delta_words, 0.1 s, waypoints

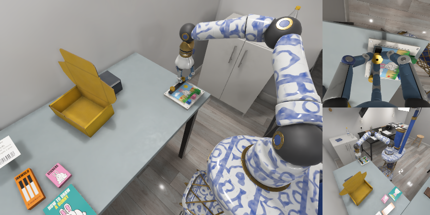R 123 595 673, 2 100 1, 48 0 -88, 19, tips 0 -16 145, 17 10 146, -14 9 145. Base. Camera 651, 1 78 62, 100 -2 0

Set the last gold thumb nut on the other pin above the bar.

R left 1 down 5 near 1 cw 2 close 14t501512494i478489487m517492491 B500500500
